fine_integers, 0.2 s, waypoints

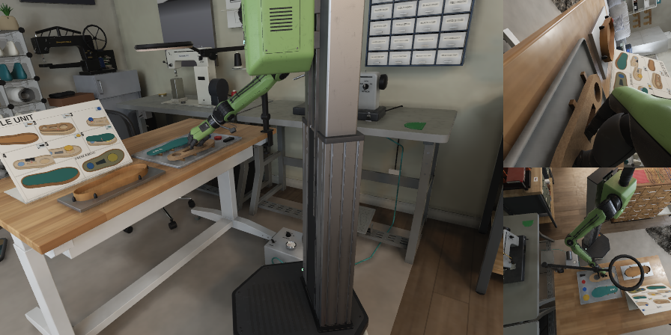R 357 -450 25, 42 -49 -76, 78 63 2, 8, tips 15 31 125, 15 63 127, 6 44 74, -10 40 66. Base. Camera 192 920 464, -6 -92 -38, -99 9 -7
35693,-44968,2548,10712,22310,-3659,763,1457,3092,12515,1496,6339,12653,607,4373,7411,-1024,4027,6605,0,0,0

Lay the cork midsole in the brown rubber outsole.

35716,-44992,3057,10763,22446,-3636,0,1562,3786,12256,1601,5745,12388,607,4373,7211,-1024,4027,6405,7,0,5
